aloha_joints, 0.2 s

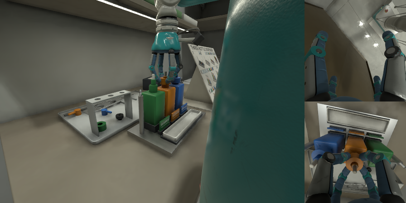R joints 92 114 -93 133 -77 79 168, 284 -436 153, -1 0 -100, 67 74 0, 28, tips 0 -22 123, 20 0 122, 0 20 123, -22 0 122. L joints 84 96 -58 114 -66 103 -48, 358 397 278, 0 0 -100, 0 -100 0, 126, tips 0 73 123, 73 0 123, 0 -73 123, -73 0 123. Torso joints 477. Base. Head -60 20. Camera 123 -80 221, 47 -81 -35, -86 -51 0
[1.473, 1.668, -1.012, 1.986, -1.157, 1.797, -0.842, 1.00, 0.000, 0.073, 0.123, 0.073, 0.000, 0.123, 0.000, -0.073, 0.123, -0.073, 0.000, 0.123, 1.607, 1.989, -1.618, 2.325, -1.341, 1.382, 2.925, 0.22, 0.000, -0.022, 0.123, 0.020, 0.000, 0.122, 0.000, 0.020, 0.123, -0.022, 0.000, 0.122, 0.477, 0.000, 0.000, 0.000, -1.039, 0.357]

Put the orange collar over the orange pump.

[1.473, 1.667, -1.013, 1.986, -1.157, 1.797, -0.842, 1.00, 0.000, 0.073, 0.123, 0.073, 0.000, 0.123, 0.000, -0.073, 0.123, -0.073, 0.000, 0.123, 1.604, 1.990, -1.619, 2.327, -1.344, 1.379, 2.912, 0.11, 0.000, -0.016, 0.120, 0.012, 0.000, 0.119, -0.001, 0.012, 0.120, -0.014, 0.000, 0.119, 0.477, 0.000, 0.000, 0.000, -1.039, 0.357]
